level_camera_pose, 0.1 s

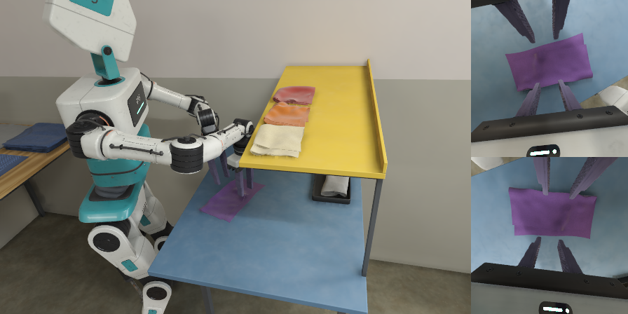R -29 766 1020, -3 100 2, 65 0 76, 44. L -120 766 1104, 12 99 -9, -65 1 -76, 47. Base. Camera 841, -4 52 85, 100 9 0
R493691505497600502565500576044 L470692526512599491435501424047 B500500500

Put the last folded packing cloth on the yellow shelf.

R493692506497600502562500579044 L469692525512599491438500421047
